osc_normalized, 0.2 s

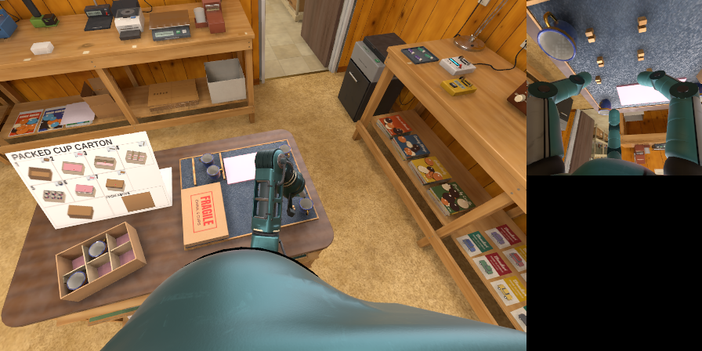R 483 -179 124, 37 -5 -93, 60 77 20, 72, tips 0 -44 153, 39 22 152, -38 22 152. Base. Camera 99 -16 824, 54 -12 -83, -23 -97 0

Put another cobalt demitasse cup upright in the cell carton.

[-0.095, -0.272, -0.052, 0.012, 0.145, 0.070, 0.02, 0.000, 0.000, 0.000, 0.000, 0.000, 0.000, 0.000, 0.000, 0.000, 0.000, 0.000, 0.000]
